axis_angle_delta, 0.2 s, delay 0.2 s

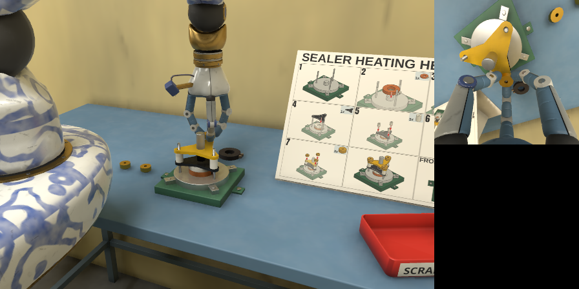R 423 -148 105, 0 0 -100, 87 50 0, 20, tips 0 -18 145, 15 9 146, -16 9 146. Base. Camera -280 -458 404, 85 35 -39, 38 -92 0

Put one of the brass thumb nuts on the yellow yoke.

position: 0.0 0.0 0.8; gripper: 2.2; thumb: 0.0 -0.1 0.0; index: 0.1 0.0 0.0; middle: -0.1 0.1 0.0
base: 0.0 0.0 0.0
